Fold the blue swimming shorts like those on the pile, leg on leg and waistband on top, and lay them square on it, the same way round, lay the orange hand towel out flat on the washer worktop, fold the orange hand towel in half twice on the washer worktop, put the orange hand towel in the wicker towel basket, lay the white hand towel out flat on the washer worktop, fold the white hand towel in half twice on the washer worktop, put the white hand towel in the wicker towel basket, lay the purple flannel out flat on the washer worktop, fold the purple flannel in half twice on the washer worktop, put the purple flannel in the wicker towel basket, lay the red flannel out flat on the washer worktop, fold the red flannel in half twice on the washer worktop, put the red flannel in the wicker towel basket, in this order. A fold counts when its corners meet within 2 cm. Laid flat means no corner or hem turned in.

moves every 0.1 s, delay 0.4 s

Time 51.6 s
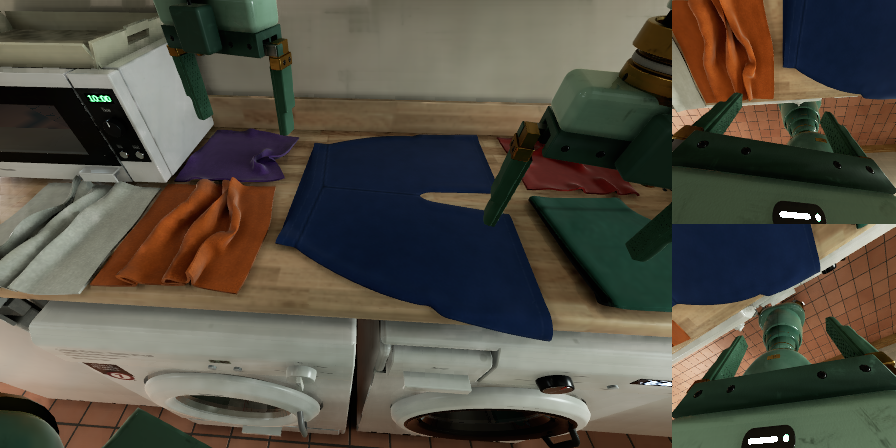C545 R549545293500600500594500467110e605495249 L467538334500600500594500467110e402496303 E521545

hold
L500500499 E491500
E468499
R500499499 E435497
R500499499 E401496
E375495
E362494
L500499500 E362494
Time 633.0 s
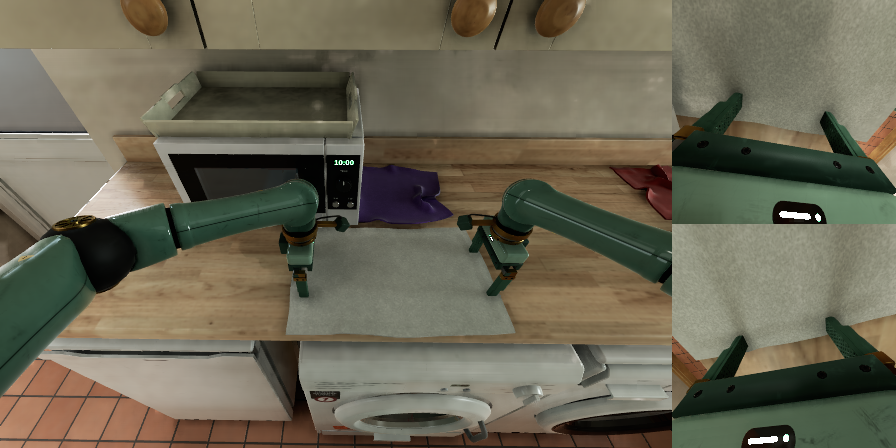C546 R582633345500600501499499600110e612563281 L478634343500600500501500400110e422564301 E500546

R501480501499501499497 L501479499500499500497
R497475502499503500500 L502475498500496500500
R492477502500506500500 L502477496500493500500
R488481503501510500500 L502482493499489500500
R484486503501512500494 L503487491499486500495
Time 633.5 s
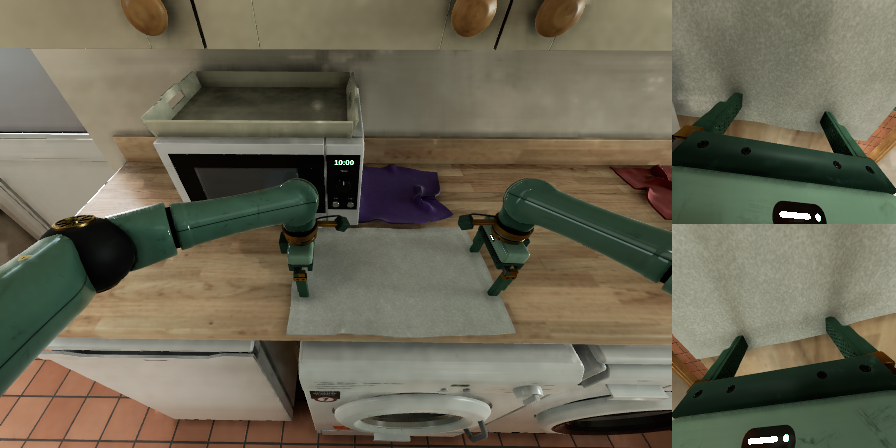C546 R583630345500600500499500600109e612561281 L478631342500600500501500400110e420562301 E500546

R480488503501513500500 L503489490500484501500
R477489504501514500497 L503490488500484501496
R474490504501514500500 L503492486500484500500
R472492504501514501496 L503493485499484500497
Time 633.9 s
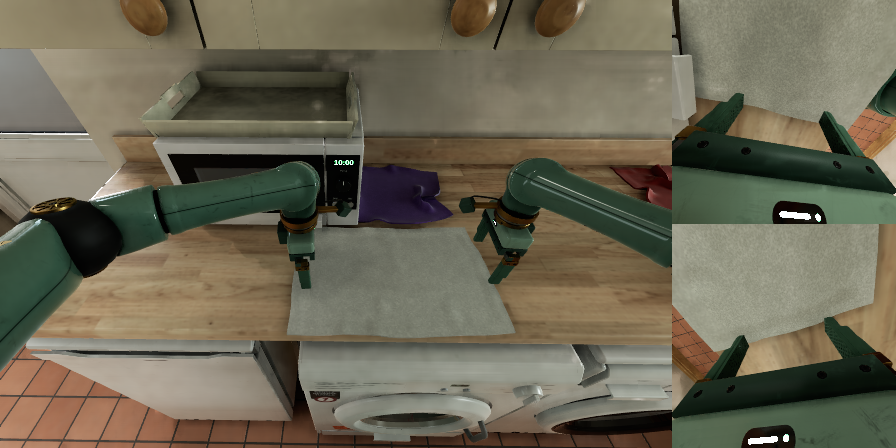C546 R579621346500600501510499599101e612557283 L479623340500600500514500401102e419557302 E500546

R470493505501514501500 L504494485499484500500
R470495504501513500497 L505495485500484500496
R470496504501513500500 L505496486500484500500
R470497504501514500496 L505498486500484500497
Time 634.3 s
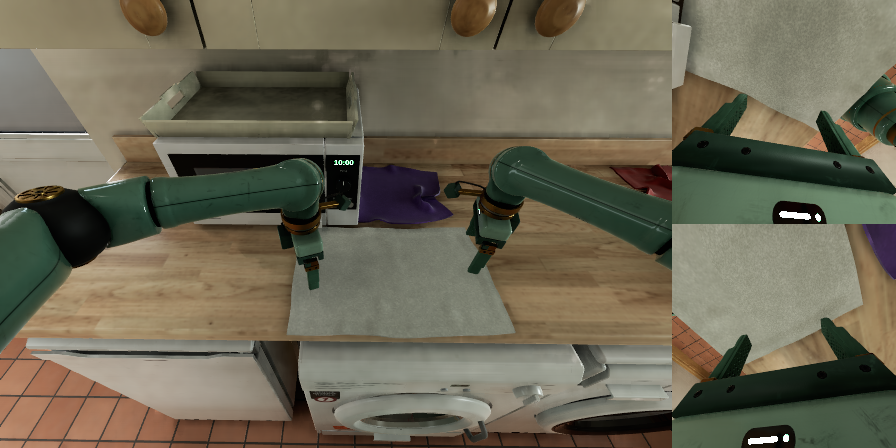C546 R569617348500600502531498595094e607556288 L481619335500600500538500407095e417553303 E500546

R470498504502514501500 L506499487500485500500
R470499504503514501496 L507499488499485500496
R470499503503515501500 L507499488499484500500
R470500503503516502497 L508499488500484500496
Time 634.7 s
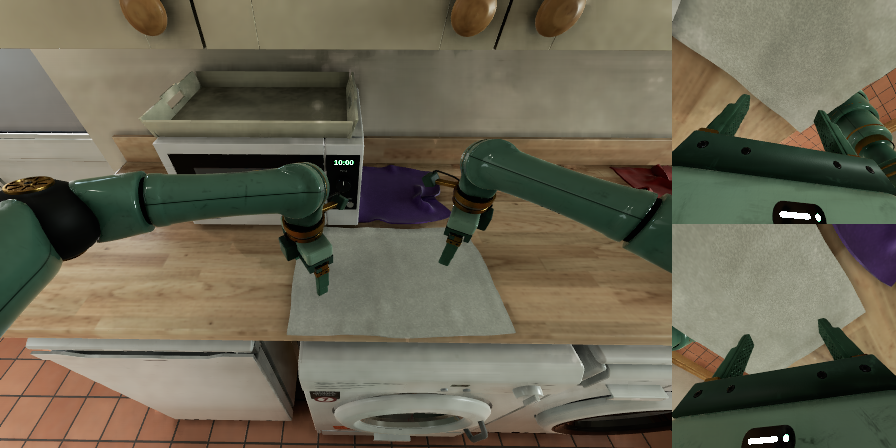C546 R557615349500600504547497588091e602555292 L483617330500600500557500418091e417551303 E500546

R468500503503516502500 L509500489500484500500
R467499503503515502496 L509500489500485500496
R467499503503515501500 L510499488500485500500
R467499503503515501497 L510499489500485500500
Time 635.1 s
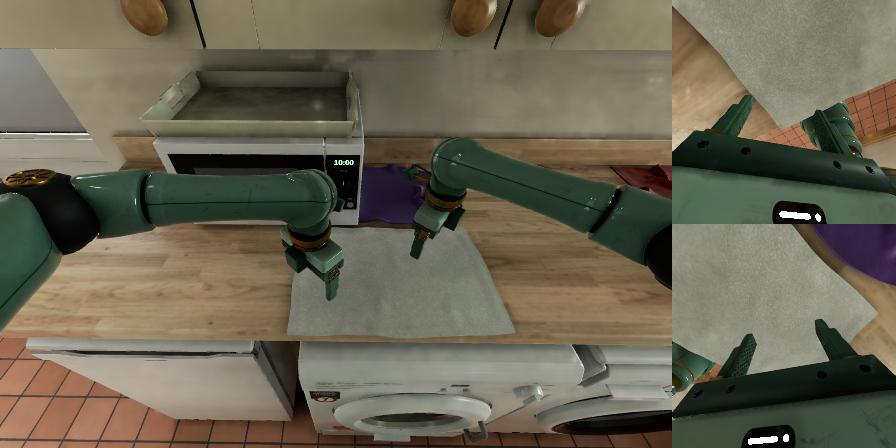C546 R545615351500600507566495575083e595555297 L485617325500600500574500433084e418549304 E500546

R470499502503514502500 L510500490500486500500
R474500502502512502500 L509500491500488499496
R480500501501509501500 L507499493500491499500
R486499501501506500500 L504499496500494500500
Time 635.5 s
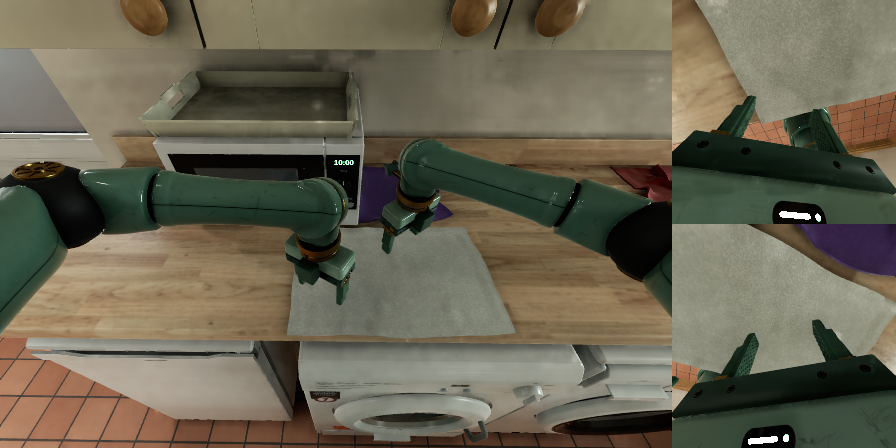C546 R529615353500599511583494555073e583555302 L490617319499600500589501455076e422547305 E500546

R493499500 L502500498
hold
hold
hold
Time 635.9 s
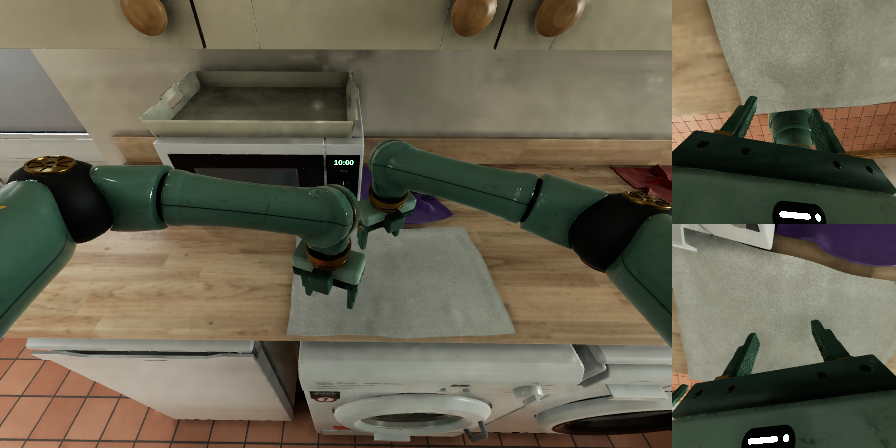C546 R519615354500599514591494541073e576555304 L494617316500600500595500470072e424546305 E500546

hold
hold
hold
hold
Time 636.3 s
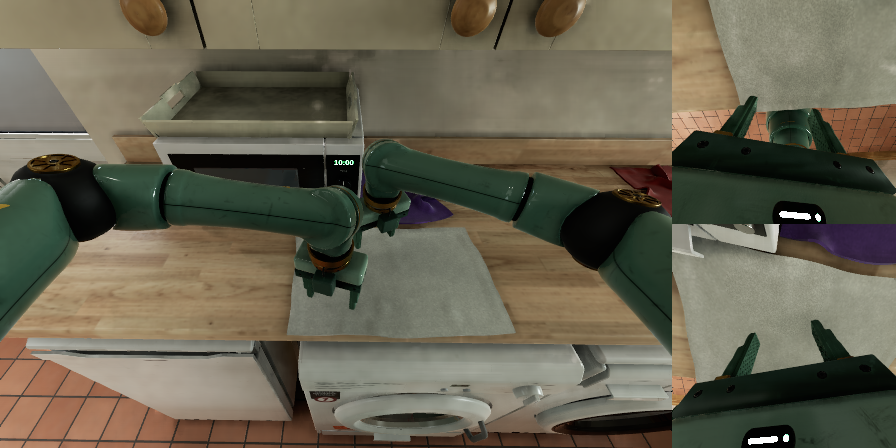C546 R518615354501599514592494540073e575555304 L494617316500600500596500471072e424546305 E500546

L499499500
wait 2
L500500499
B500497500
B501486500
B501473501
B502463501
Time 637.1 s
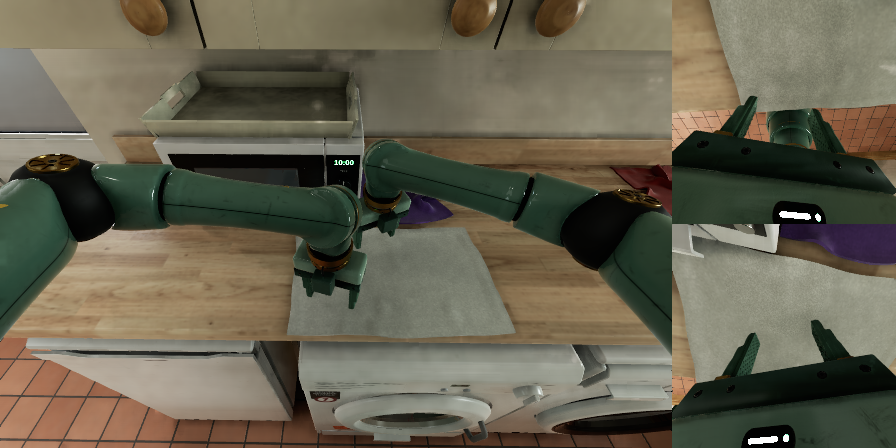C546 R518615354500599514592494540073e576555304 L494617316500600500596500471072e424546305 E500546

B502457500
B502457500
B501464501
B501476501
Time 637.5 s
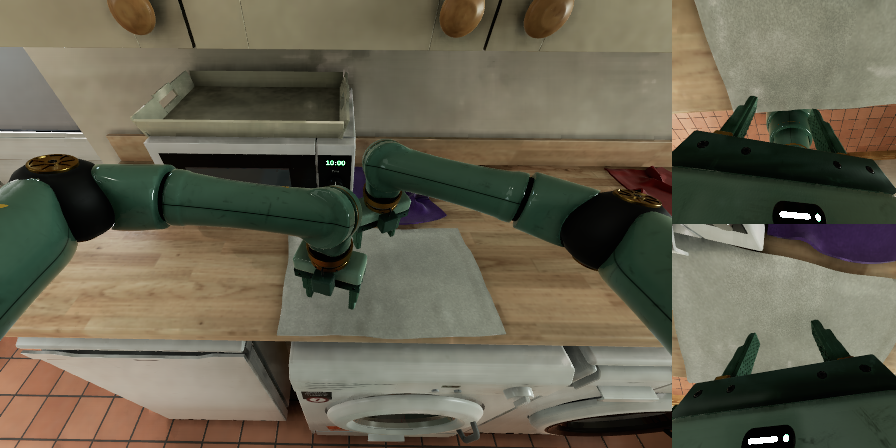C546 R518615354501599514592494540073e576555304 L494617316500600500596500471072e424546305 E500546

hold
hold
hold
hold
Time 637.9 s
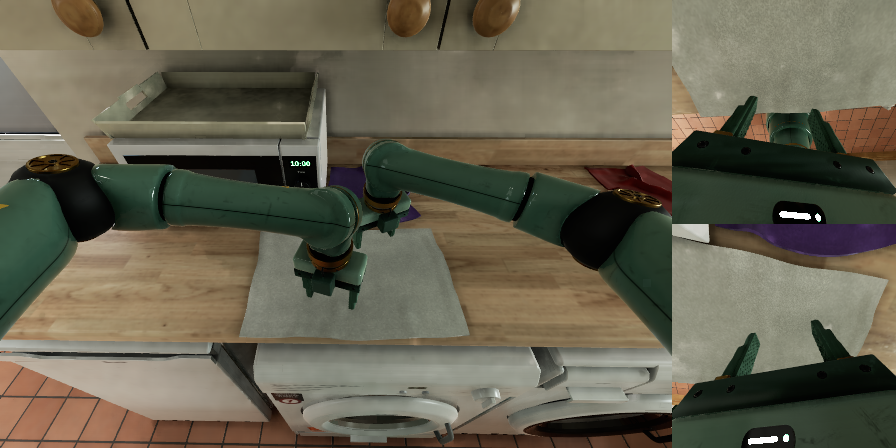C546 R517615354500599514592494540073e574555304 L493617316499600500596501471072e423546305 E500546

hold
hold
hold
hold
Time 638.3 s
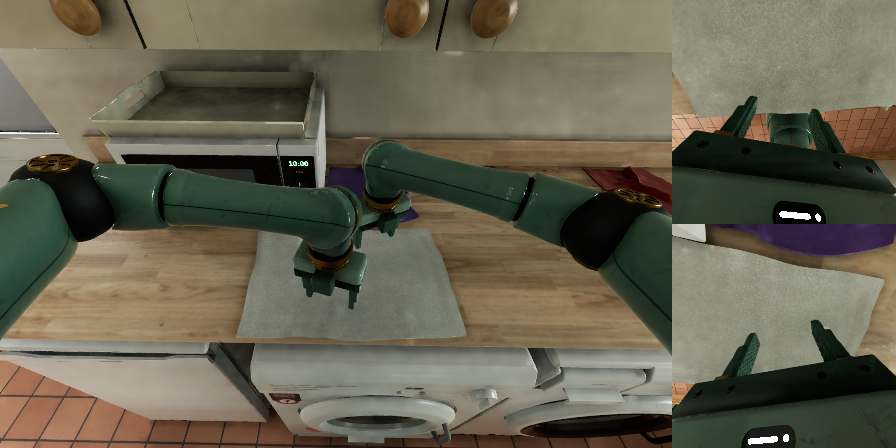C546 R518615354501599514592494540073e576555304 L494617316500600500596500471072e424546305 E500546

hold
hold
R494501506501503501500 L503502498500497500500
R488504513502507501500 L506505497500495500500
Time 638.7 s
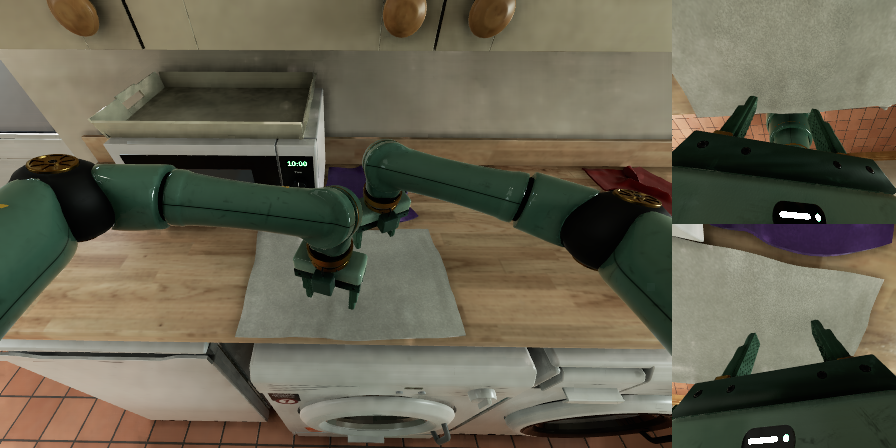C546 R518615354501599514592494540073e576555304 L494617316500600500596500471072e424546305 E500546

R483507517502510502500 L508508496500493500500
R481510520502512502500 L510511496500491500500
R480513520503513502500 L510513495500490500500
R481515519504512502500 L509514496500490500500
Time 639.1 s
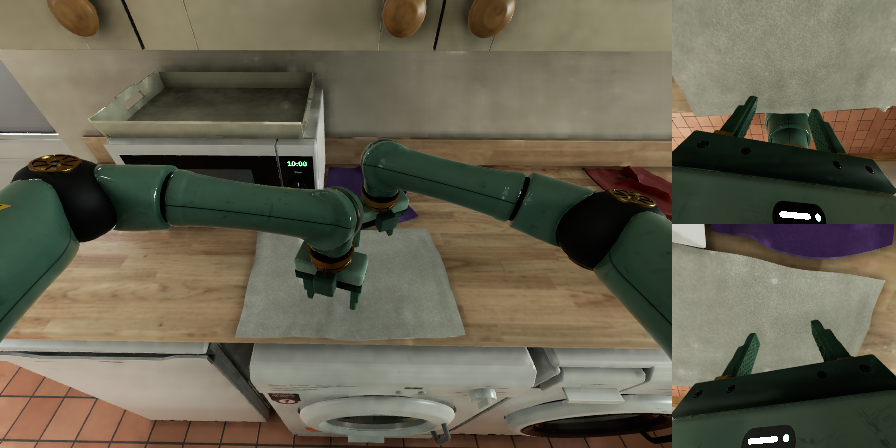C546 R515616357500599515593494535073e572556305 L495618316500600500597500475072e425547306 E500546

R483517517503511502500 L508516496500491500500
R484518515502510502500 L508518496500491500500
R487519512502508502500 L507517496501493499500
R489518509501506502500 L505516497501494499500
